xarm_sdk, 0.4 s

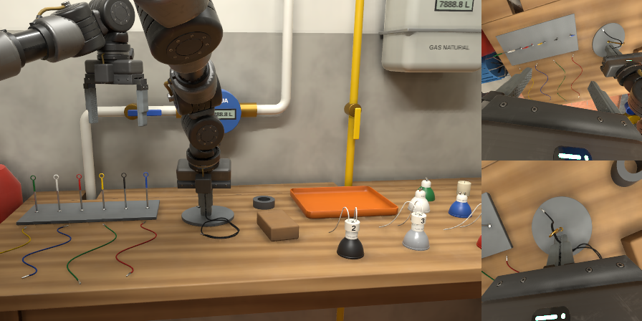R 696 -104 28, 32 12 -94, 34 -94 0, 1. L 630 66 229, 0 0 -100, 0 -100 0, 110. Camera -139 -476 357, 92 32 -23, 33 -94 0
right.set_servo_cartesian([695.7, -104.2, 27.8, -179.9, -19.8, 19.8])
right.set_gripper_position(9)
left.set_servo_cartesian([629.8, 66.2, 229.5, 180.0, 0.0, 0.0])
left.set_gripper_position(850)

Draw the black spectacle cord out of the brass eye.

right.set_servo_cartesian([675.6, -137.9, 62.1, -180.0, -18.1, 19.7])
right.set_gripper_position(3)
left.set_servo_cartesian([629.6, 66.1, 229.7, 180.0, 0.0, 0.0])
